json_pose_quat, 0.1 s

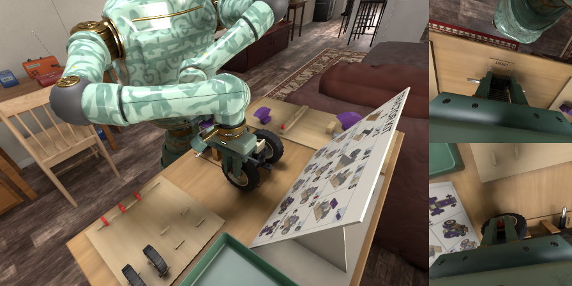R 535 -135 102, 0 0 -100, -98 -18 0, 17. L 315 -72 72, 0 0 -100, -17 98 0, 36. Base. Camera 829 -388 498, -64 45 -61, 63 77 -9
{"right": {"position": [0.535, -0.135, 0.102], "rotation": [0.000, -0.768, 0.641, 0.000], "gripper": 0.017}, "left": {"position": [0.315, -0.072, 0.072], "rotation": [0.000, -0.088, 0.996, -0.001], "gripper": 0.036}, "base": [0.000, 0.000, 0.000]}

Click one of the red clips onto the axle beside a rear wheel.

{"right": {"position": [0.533, -0.130, 0.100], "gripper": 0.000}, "left": {"position": [0.316, -0.072, 0.071], "rotation": [0.000, -0.087, 0.996, 0.000], "gripper": 0.025}}
